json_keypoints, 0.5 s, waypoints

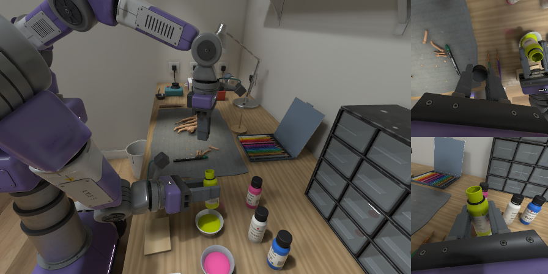R 557 -213 100, 96 21 -17, 26 -91 31, 34. L 556 -78 183, 0 0 -100, -36 -93 0, 27. Camera 471 -567 464, 16 85 -51, 99 -16 4
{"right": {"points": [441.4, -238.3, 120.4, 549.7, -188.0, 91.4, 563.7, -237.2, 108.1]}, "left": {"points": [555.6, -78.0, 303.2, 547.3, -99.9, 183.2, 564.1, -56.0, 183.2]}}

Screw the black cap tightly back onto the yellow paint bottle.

{"right": {"points": [450.3, -152.1, 125.6, 552.6, -91.9, 105.0, 561.8, -111.0, 105.7]}, "left": {"points": [555.6, -77.8, 303.7, 552.2, -87.2, 183.7, 559.4, -68.4, 183.7]}}
